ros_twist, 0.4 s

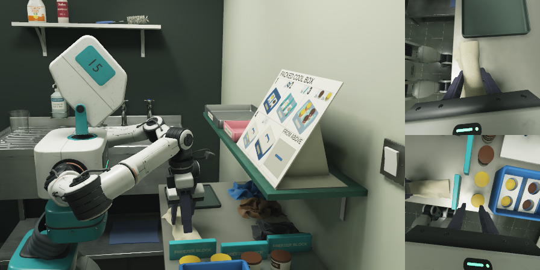R 399 -335 157, 9 0 -100, 0 -100 0, 40. L 413 -33 24, -6 42 -91, 99 14 0, 49. Base. Camera 280 -1344 673, 15 96 -24, 99 -15 1

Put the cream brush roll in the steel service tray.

right_twist: {linear: {x: 0.000, y: 0.000, z: 0.000}, angular: {x: 0.00, y: 0.00, z: 0.00}}
right_gripper: {position: 0.040}
left_twist: {linear: {x: 0.000, y: 0.000, z: 0.057}, angular: {x: 0.00, y: 0.00, z: 0.00}}
left_gripper: {position: 0.044}
cmd_vel: {linear: {x: 0.000, y: 0.000}, angular: {z: 0.000}}
